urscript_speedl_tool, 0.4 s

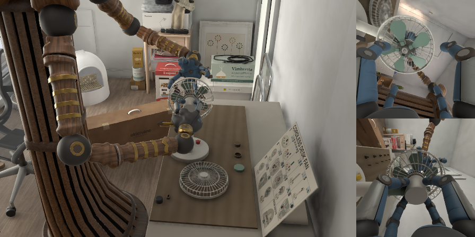R 47 829 1464, 10 1 99, 70 -71 -7, 55, tips 0 -35 178, 37 1 179, 0 39 179, -37 1 179. L 47 777 1642, -13 1 -99, 92 -38 -12, 171, tips 0 95 179, 96 0 179, 0 -95 179, -96 0 179. Base. Camera 1886, 0 52 86, 100 0 0

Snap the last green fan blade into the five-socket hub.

speedl(in_tool([0.001, 0.001, -0.077, 0.00, 0.00, 0.00]), a=5) # right
rq_move(151) # right
set_thumb([0.000, -0.035, 0.001]) # right
set_index([0.035, -0.002, 0.002]) # right
set_middle([0.000, 0.033, 0.001]) # right
set_ring([-0.036, -0.002, 0.001]) # right
speedl(in_tool([-0.262, -0.043, 0.078, 0.38, 0.41, 1.06]), a=5) # left
rq_move(66) # left
set_thumb([0.000, -0.019, 0.000]) # left
set_index([-0.035, 0.000, 0.000]) # left
set_middle([0.000, 0.038, 0.000]) # left
set_ring([0.035, 0.000, 0.000]) # left
set_base([0.000, 0.000, 0.000])
